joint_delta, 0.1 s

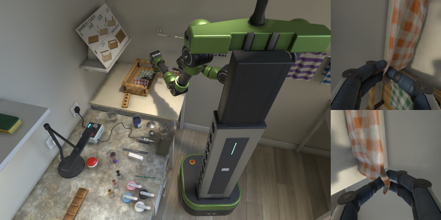R joints -49 40 49 -10 -84 65, 605 211 113, 74 -20 -64, 61 -17 77, 0, tips 0 -9 144, 12 9 146, -12 8 145. L joints 26 20 82 7 -94 -40, 661 407 113, 74 -21 -64, -61 17 -77, 0, tips 0 7 144, 12 -7 146, -12 -6 146. Torso joints 678. Base. Camera -855 403 1219, 68 -2 -73, -2 -100 0

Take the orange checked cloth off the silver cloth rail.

R482485505519497518501t500509496i500492497m500494498 L517473516489493482501t500492497i500508497m500507497 B500500500
